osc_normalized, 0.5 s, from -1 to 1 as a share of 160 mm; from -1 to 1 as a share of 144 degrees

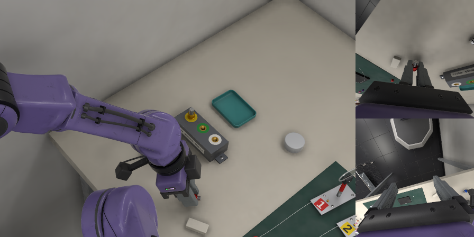R 357 -34 198, 0 0 -100, 0 100 0, 94. L 584 121 28, 28 -21 -94, 61 79 0, 15. Camera 220 -324 1021, 36 49 -79, 84 -55 4

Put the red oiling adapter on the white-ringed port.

[0.000, 0.000, 0.000, 0.000, 0.000, 0.000, -1.00, 0.000, 0.002, 0.385, 0.000, 0.000, 0.000, 0.79]
